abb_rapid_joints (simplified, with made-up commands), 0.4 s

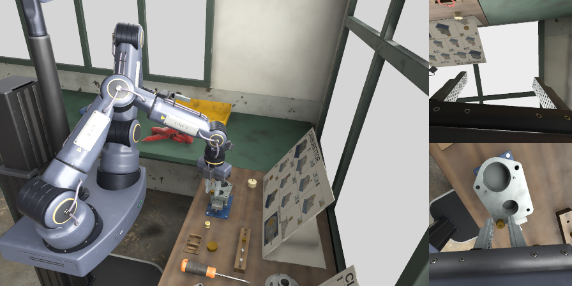R joints -74 70 -58 82 41 67 124, 430 113 93, 0 0 -100, 94 -35 0, 24. L joints 92 2 -13 129 76 92 17, 218 477 230, 98 1 -18, 2 98 18, 110. Torso joints 455. Base. Camera 564 -691 757, -14 85 -50, 98 20 5
T_ROB_R: MoveAbsJ [-73.5,70.0,-58.1,81.5,40.9,67.0,124.1], v10, fine, tool0;
T_ROB_R: g_MoveTo 24.2;
T_ROB_L: MoveAbsJ [92.4,1.8,-12.5,128.8,76.2,92.3,17.1], v10, fine, tool0;
T_ROB_L: g_MoveTo 110.0;
Set_torso [454.6];
Set_base [0.0,0.0,0.0];

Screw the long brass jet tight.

T_ROB_R: MoveAbsJ [-68.4,64.3,-46.9,81.2,29.2,62.8,78.6], v150, fine, tool0;
T_ROB_L: MoveAbsJ [92.4,1.8,-12.5,128.8,76.2,92.3,17.0], v10, fine, tool0;
Set_base [0.1,0.1,0.0];
